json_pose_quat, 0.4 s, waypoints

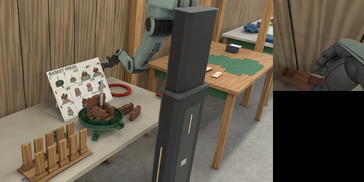R 744 -152 67, 1 50 -87, 100 -1 0, 32, tips 20 30 149, 31 80 150, 8 82 150, -13 48 80. Base. Camera -870 1188 930, 61 -68 -41, -72 -69 8
{"arm": {"position": [0.744, -0.152, 0.067], "rotation": [0.182, -0.687, -0.679, -0.184], "gripper": 0.032, "thumb": [0.020, 0.030, 0.149], "index": [0.031, 0.080, 0.150], "middle": [0.008, 0.082, 0.150], "ring": [-0.013, 0.048, 0.080]}, "base": [0.000, 0.000, 0.000]}

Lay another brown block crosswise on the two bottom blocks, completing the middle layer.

{"arm": {"position": [0.744, -0.152, 0.044], "rotation": [0.182, -0.687, -0.678, -0.184], "gripper": 0.018, "thumb": [0.020, 0.033, 0.149], "index": [0.031, 0.071, 0.150], "middle": [0.008, 0.073, 0.150]}}
